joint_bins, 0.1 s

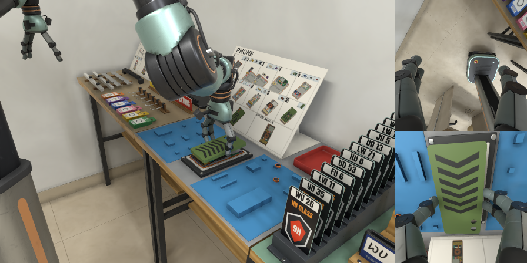R joints -16 27 96 26 -79 -48, 329 -385 837, 0 0 -100, 64 77 0, 73, tips 0 -47 146, 12 43 145, -12 43 144. L joints 14 20 103 21 -115 95, 470 332 1027, 0 0 -100, 0 -100 0, 126, tips 0 75 145, 12 -74 147, -12 -74 147. Torso joints 890. Base. Camera -427 -546 1283, 85 26 -46, 29 -96 0

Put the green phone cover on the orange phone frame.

129 127 127 127 128 127 117 128 128 128 128 128 128 128 128 128 128 128 128 128 128 128 255 128 128 128 128 128 128 128 128 128 128 128 128 128
